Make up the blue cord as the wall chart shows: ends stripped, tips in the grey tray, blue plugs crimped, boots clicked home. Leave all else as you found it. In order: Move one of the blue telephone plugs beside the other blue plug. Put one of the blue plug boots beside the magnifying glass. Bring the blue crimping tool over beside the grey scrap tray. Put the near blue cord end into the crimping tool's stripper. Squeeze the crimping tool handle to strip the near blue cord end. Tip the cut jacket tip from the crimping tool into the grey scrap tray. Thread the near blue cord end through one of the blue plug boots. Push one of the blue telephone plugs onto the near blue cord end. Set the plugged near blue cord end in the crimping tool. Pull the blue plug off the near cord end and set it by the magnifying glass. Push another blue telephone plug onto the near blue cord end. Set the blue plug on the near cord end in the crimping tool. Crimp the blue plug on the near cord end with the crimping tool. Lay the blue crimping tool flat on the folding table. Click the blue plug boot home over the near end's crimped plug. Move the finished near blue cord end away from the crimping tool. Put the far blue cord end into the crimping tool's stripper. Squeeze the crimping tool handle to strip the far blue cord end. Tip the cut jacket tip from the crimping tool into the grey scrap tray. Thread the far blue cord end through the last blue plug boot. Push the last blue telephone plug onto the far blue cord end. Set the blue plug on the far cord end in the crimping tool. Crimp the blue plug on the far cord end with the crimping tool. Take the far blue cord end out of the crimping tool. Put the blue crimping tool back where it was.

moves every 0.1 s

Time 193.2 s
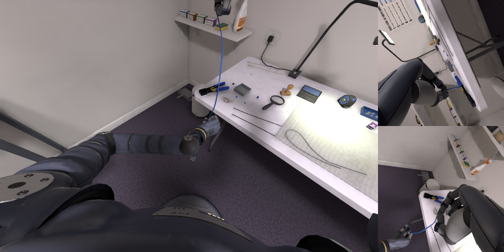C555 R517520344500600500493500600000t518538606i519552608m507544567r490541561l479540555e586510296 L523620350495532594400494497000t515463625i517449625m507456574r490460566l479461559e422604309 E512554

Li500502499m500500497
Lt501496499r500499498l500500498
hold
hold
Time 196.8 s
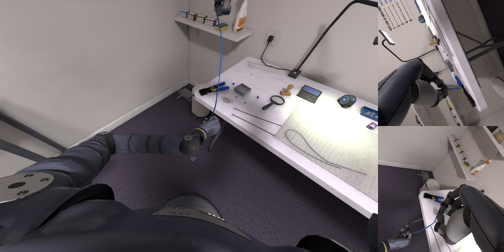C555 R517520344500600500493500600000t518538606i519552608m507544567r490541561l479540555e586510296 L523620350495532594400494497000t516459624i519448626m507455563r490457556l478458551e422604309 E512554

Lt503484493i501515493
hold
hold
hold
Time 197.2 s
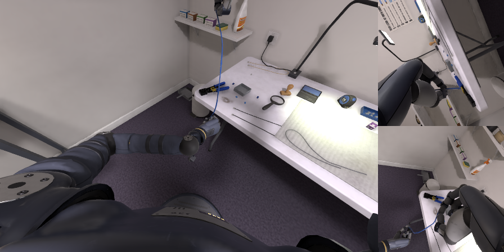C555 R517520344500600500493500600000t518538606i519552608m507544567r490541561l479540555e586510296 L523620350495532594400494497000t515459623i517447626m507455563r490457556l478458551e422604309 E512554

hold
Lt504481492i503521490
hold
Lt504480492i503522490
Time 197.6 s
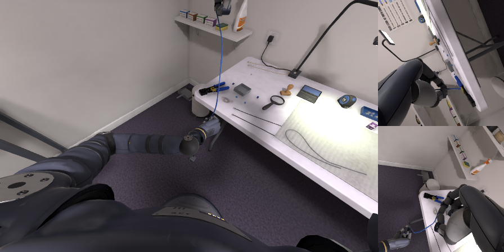C555 R517520344500600500493500600000t518538606i519552608m507544567r490541561l479540555e586510296 L523620350495532594400494497000t515459623i518448626m507455563r490457556l478458551e422604309 E512554

hold
hold
hold
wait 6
Lt505481491i503522489
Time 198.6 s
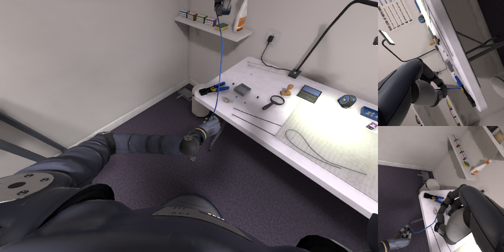C555 R517520344500600500493500600000t518538606i519552608m507544567r490541561l479540555e586510296 L523620350495532594400494497000t515459623i518448626m507455563r490457556l478458551e422604309 E512554

hold
hold
Lt505483493i503518492
Lt505486495i502515494
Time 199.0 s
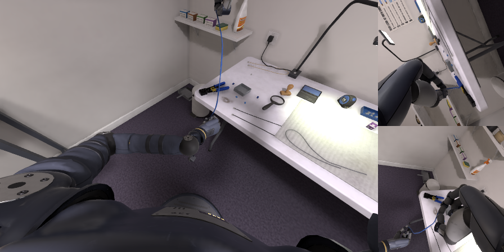C555 R517520344500600500493500600000t518538606i519552608m507544567r490541561l479540555e586510296 L523620350495532594400494497000t516459623i516448625m507455563r490457556l478458551e422604309 E512554

Lt504488496i502513495
Lt503489496i502512495
Lt503490496
Li502511496
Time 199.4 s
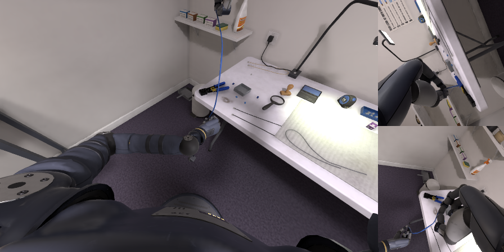C555 R517520344500600500493500600000t518538606i519552608m507544567r490541561l479540555e586510296 L523620350495532594400494497000t517460624i516448625m507455563r490457556l478458551e422604309 E512554

Lt502490497
Lt502491497i502510496
R502501499 Lt501491497
R513508496
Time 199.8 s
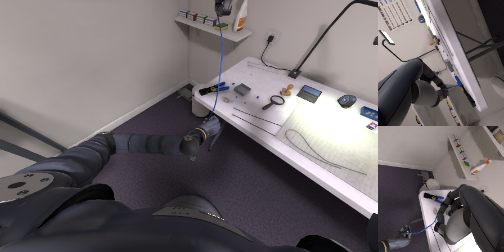C555 R518521344500600500493500600000t518538606i519552608m507544567r490541561l479540555e587511296 L523620350495532594400494497000t517460624i517448625m507455563r490457556l478458551e422604309 E512554

R525515493500499500500
R532518492
R532518491500499500500 Lt499492497
R531518491500498500500
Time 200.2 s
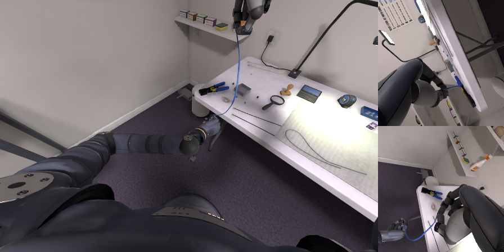C555 R531529340499600500491500600000t518538606i519552608m507544567r490541561l479540555e599518293 L523620350495532594400494497000t516460624i517448625m507455563r490457556l478458551e422604309 E512554

R530518491
R530518491499499500500
R531518491
R530520492500498500500e527516479
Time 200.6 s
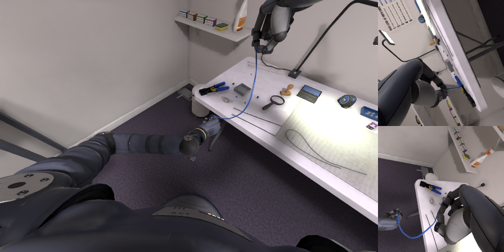C555 R544537337499600500490500599000t518538606i519552608m507544567r490541561l479540555e612526286 L523620350495532594400494497000t515460624i517448625m507455563r490457556l478458551e422604309 E512554

R527522492
R524525491500498500500
R521528491500497499500
R519532492499497499500
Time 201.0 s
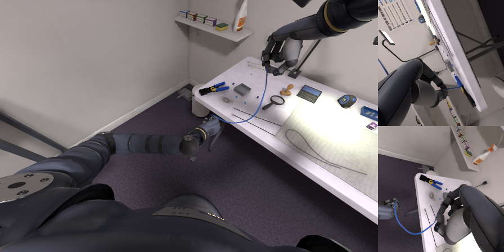C555 R555549333500600500486500599000t518538606i519552608m507544567r490541561l479540555e622534276 L523620350495532594400494497000t515460624i517448625m507455563r490457556l478458551e422604309 E512554

R517533492499497500500
R517534492500497500500
R517534492500497500500
R517534491500496500500
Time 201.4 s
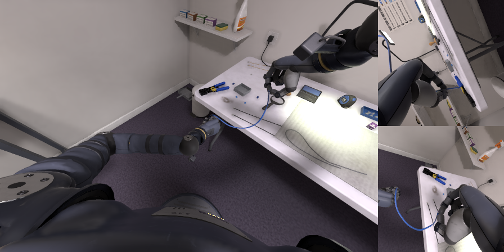C555 R562564330500600500481500598000t518538606i519552608m507544567r490541561l479540555e630544266 L523620350495532594400494497000t515460624i517448625m507455563r490457556l478458551e422604309 E512554

R516534492500496500500
R515534493500497500500
R513535493500497500500
R509537494e508510476
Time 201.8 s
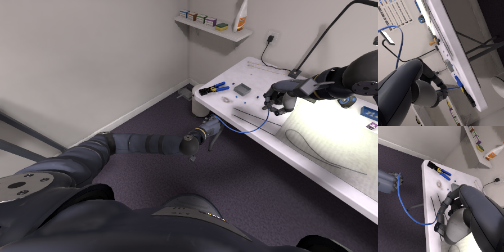C555 R568579326500600500476500597000t518538606i519552608m507544567r490541561l479540555e635551255 L523620350495532594400494497000t515460624i517448625m507455563r490457556l478458551e422604309 E512554

R505539495
R502540497
R500541498
R499541498
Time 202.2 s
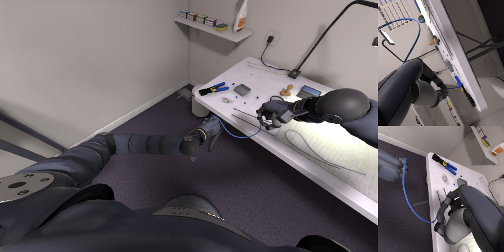C555 R569598325500600500476500597000t518538606i519552608m507544567r490541561l479540555e636557249 L523621350495532594400494497000t515460624i517448625m507455563r490457556l478458551e422605308 E512554

R499541497
R500540497
R500540498
R499541498
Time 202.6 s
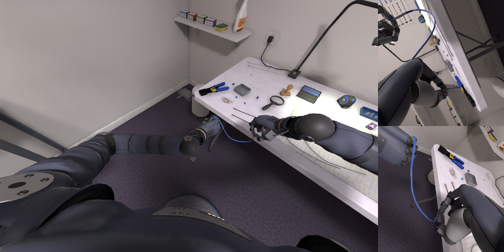C555 R569616324500600500476500597000t518538606i519552608m507544567r490541561l479540555e636563247 L523621350495532594400494497000t515460624i517448625m507455563r490457556l478458551e422605308 E512554

R499538498e499511499
R500523498
R500507499
hold
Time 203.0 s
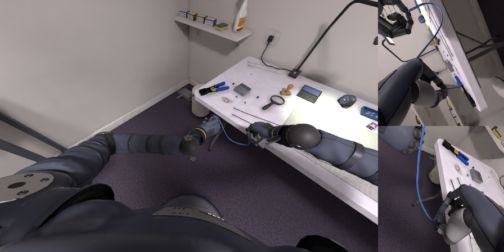C555 R569623323500600500476500597000t518538606i519552608m507544567r490541561l479540555e635565247 L523620350495532594400494497000t515460624i517448625m507455563r490457556l478458551e422604309 E512554

hold
hold
hold
Rt500501500i500498499
Rt500501500i500499500
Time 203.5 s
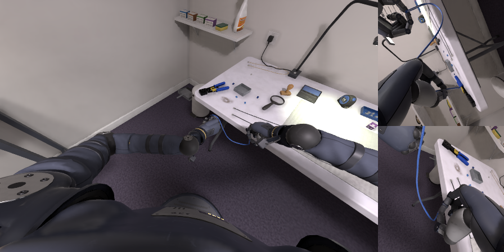C555 R569623323500600500476500597000t518538607i519552608m507544567r490541561l479540555e635565246 L523620350495532594400494497000t515460624i517448625m507455563r490457556l478458551e422604309 E512554

Rt500498500i500502500
Rt500497500i500504500
Rt500494500i499508500m500500501r500500501l500500501
Rt499489500i498513500m500499504r500500502l500500502
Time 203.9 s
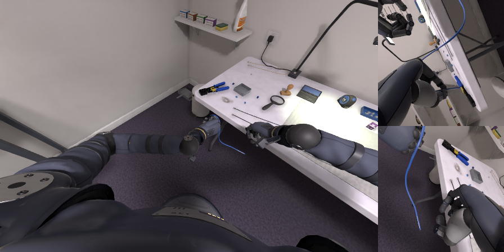C555 R569623323500600500476500597002t518533607i519558608m507544568r490541561l478540556e635565246 L523620350495532594400494497000t515460624i517448625m507455563r490457556l478458551e422604309 E512554

Rt499492500m499499505r500499503
Ri499506499m499500504r500499503l500500502
Rt500499500m500500503r500499503
hold
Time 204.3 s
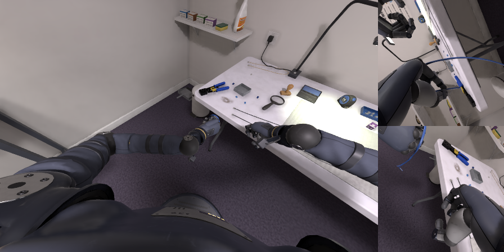C555 R569623323500600500476500597013t517527607i517567608m506543573r490540565l478540558e635565246 L523620350495532594400494497000t515460624i517448625m507455563r490457556l478458551e422604309 E512554

Rm500500501l500499501
hold
hold
Rl501500501
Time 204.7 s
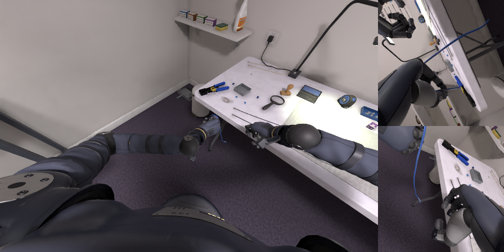C555 R569623324500600500476500597013t517527607i517567608m506543574r490540566l478539559e635565246 L523620350495532594400494497000t515460624i517448625m507455563r490457556l478458551e422604309 E512554

hold
hold
hold
hold
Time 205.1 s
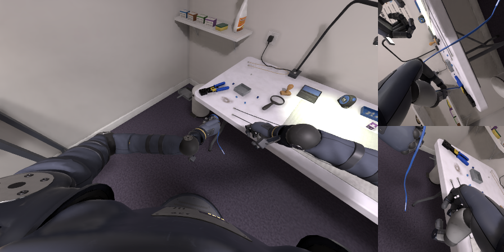C555 R569623324500600500476500597013t517527607i517567608m506543574r490540566l479539559e635565246 L523620350495532594400494497000t515460624i517448625m507455563r490457556l478458551e422604309 E512554

R503482501500494500500
R505463502500488500500
R506456502500486500500
R506457501500486500500
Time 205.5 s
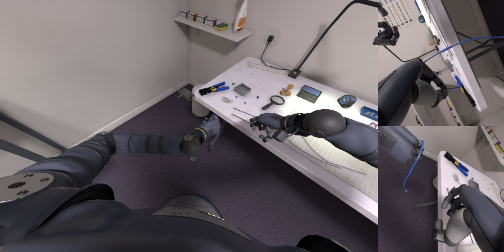C555 R571609324500600500460500592013t517527607i517567608m506544574r490540566l479539560e637560244 L523620350495532595400494497000t515460624i517448625m507455563r490457556l478458551e422604309 E512554

R506457502500485501500
R506457502499485501500
R506457502499486500500
R505460501500487500500
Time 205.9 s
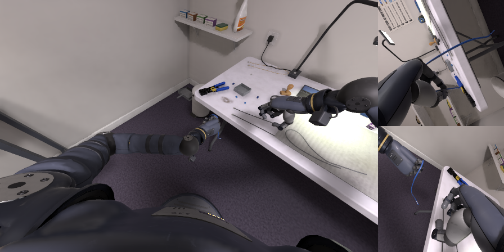C555 R574590325500600500441500581013t517527607i517567608m506544574r490540566l479539560e637554244 L523620350495532594400494497000t515460624i517448625m507455563r490457556l478458551e422604309 E512554

R503475500500491500500
hold
hold
hold
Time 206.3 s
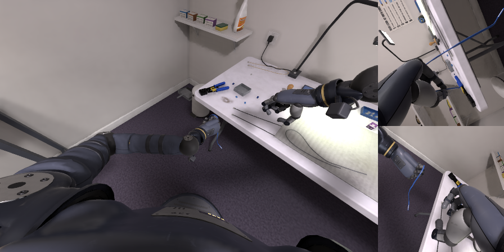C555 R574586325500600500437500578013t517527607i517567608m506544574r490540566l479539560e637553245 L523620350495532594400494497000t515460624i517448625m507455563r490457556l478458551e422604309 E512554

hold
R500500500
hold
hold
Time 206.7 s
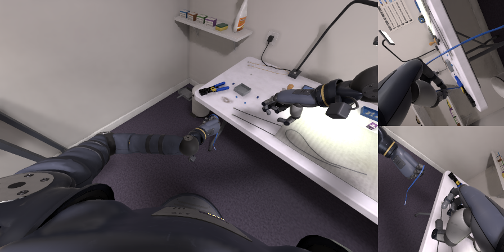C555 R574586325500600500437500578013t517527607i517567608m506544574r490540566l479539560e637553245 L523620350495532594400494497000t515460624i517448625m507455563r490457556l478458551e422604309 E512554

hold
hold
hold
hold
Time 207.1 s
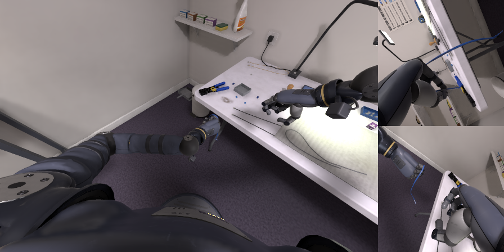C555 R574586325500600500437500578013t517527607i517567608m506544574r490540566l479539560e637553245 L523620350495532594400494497000t515460624i517448625m507455563r490457556l478458551e422604309 E512554

hold
hold
hold
hold
